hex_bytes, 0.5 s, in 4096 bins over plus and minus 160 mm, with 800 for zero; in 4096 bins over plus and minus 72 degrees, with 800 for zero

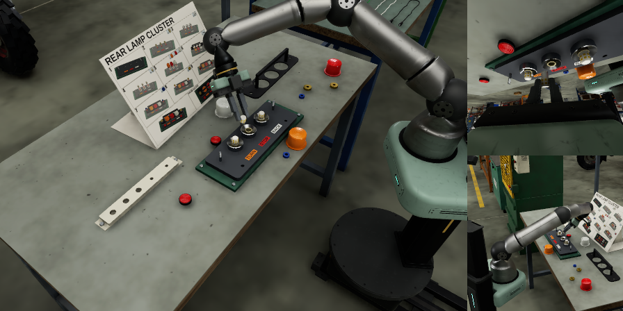R 28 713 840, 33 75 -57, 86 0 50, 17. Base. Camera 810, 0 73 69, 100 -1 0

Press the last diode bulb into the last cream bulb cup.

8608CF8AA80570D7FEEBF800800800
